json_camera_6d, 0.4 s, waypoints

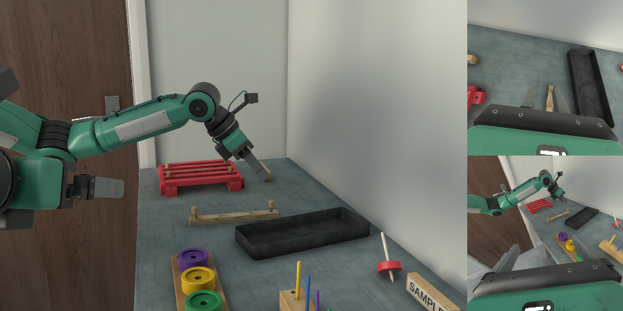R -197 38 510, 22 12 97, 98 1 -22, 110. L 63 38 964, 63 73 27, 16 22 -96, 31. Base. Camera 386, -2 -97 -26
{"right": {"position": [-0.197, 0.038, 0.510], "rotation": [0.036, -0.993, 0.112, 0.975, 0.011, -0.220], "gripper": 0.110}, "left": {"position": [0.063, 0.038, 0.964], "rotation": [0.765, -0.644, -0.026, 0.156, 0.224, -0.962], "gripper": 0.031}, "base": [0.000, 0.000, 0.000]}

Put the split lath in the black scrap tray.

{"right": {"position": [-0.198, 0.038, 0.511], "rotation": [0.036, -0.993, 0.113, 0.975, 0.010, -0.221], "gripper": 0.110}, "left": {"position": [-0.024, 0.002, 1.082], "rotation": [0.762, -0.647, -0.025, 0.177, 0.246, -0.953], "gripper": 0.031}, "base": [0.000, 0.000, 0.000]}
